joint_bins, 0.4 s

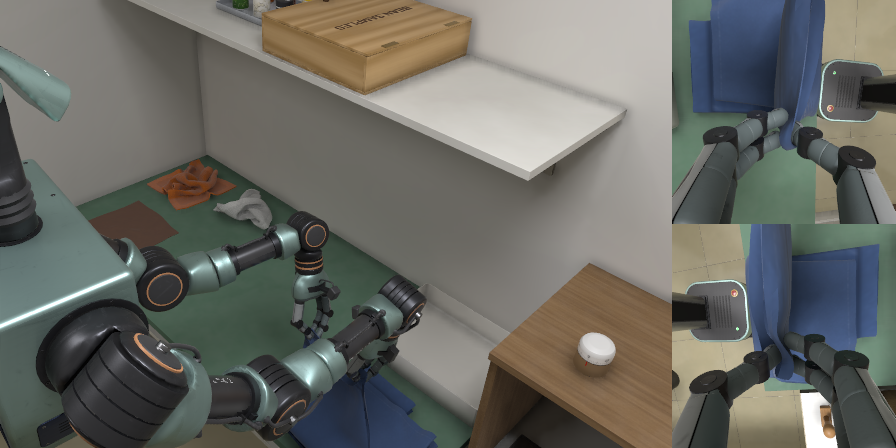R joints 38 -11 55 6 -99 8, 573 -80 241, -12 25 -96, 99 2 -12, 0, tips 0 -10 144, 12 8 147, -12 8 146. L joints 37 -12 56 6 -99 10, 572 72 241, -11 -25 -96, -99 -2 12, 0, tips 0 9 144, 12 -4 147, -12 -7 146. Torso joints 936. Base. Camera -66 -704 1243, 54 61 -58, 77 -64 4

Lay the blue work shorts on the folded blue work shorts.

125 127 135 127 125 128 0 128 128 128 128 128 128 128 128 128 125 127 135 127 125 128 0 128 128 128 128 128 128 128 128 128 128 129 128 128
